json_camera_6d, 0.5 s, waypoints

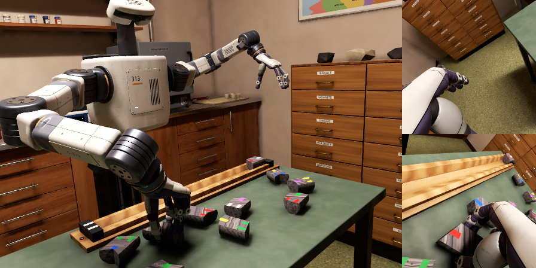R -75 203 687, 7 98 21, 40 -22 89, 41, tips 16 20 124, 24 76 125, 7 76 125, -10 40 63, -21 40 56. L 289 -199 1331, 6 98 21, -78 -8 62, 96, tips 15 12 123, 21 -106 124, 4 -106 125, -13 -107 122, -28 -104 102. Base. Camera 366, -6 -98 -21
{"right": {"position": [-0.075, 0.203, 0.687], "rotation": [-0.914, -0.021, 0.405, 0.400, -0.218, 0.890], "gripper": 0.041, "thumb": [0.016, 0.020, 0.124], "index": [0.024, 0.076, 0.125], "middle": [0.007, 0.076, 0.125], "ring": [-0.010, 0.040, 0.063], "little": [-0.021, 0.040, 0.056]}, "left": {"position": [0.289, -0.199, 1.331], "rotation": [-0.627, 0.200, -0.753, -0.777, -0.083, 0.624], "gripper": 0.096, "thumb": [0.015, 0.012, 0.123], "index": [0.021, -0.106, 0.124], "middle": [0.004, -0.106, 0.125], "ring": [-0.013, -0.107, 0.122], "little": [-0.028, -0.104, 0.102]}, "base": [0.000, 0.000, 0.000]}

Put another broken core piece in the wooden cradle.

{"right": {"position": [-0.069, 0.140, 0.694], "rotation": [-0.875, -0.043, 0.482, 0.479, -0.210, 0.852], "gripper": 0.026, "thumb": [0.020, 0.062, 0.107], "index": [0.022, 0.052, 0.119], "middle": [0.006, 0.052, 0.117], "ring": [-0.010, 0.041, 0.058], "little": [-0.021, 0.041, 0.053]}, "left": {"position": [0.288, -0.199, 1.331], "rotation": [-0.627, 0.205, -0.752, -0.776, -0.083, 0.625], "gripper": 0.096, "thumb": [0.015, 0.012, 0.123], "index": [0.021, -0.106, 0.124], "middle": [0.004, -0.106, 0.125], "ring": [-0.013, -0.107, 0.122], "little": [-0.028, -0.104, 0.102]}, "base": [0.000, 0.000, -0.001]}
